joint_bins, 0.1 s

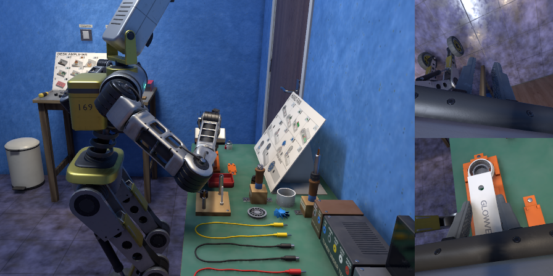R joints 51 29 -69 118 -115 62 -8, 347 65 76, 5 68 -73, 100 -7 0, 39. L joints -63 9 103 113 -109 115 75, -118 534 113, 0 0 -100, 65 76 0, 27. Torso joints 378. Base. Camera 217 -1203 570, 9 94 -33, 100 -9 2

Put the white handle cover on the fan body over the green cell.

125 129 127 126 127 125 125 77 128 128 128 128 128 128 128 62 128 128 128 128
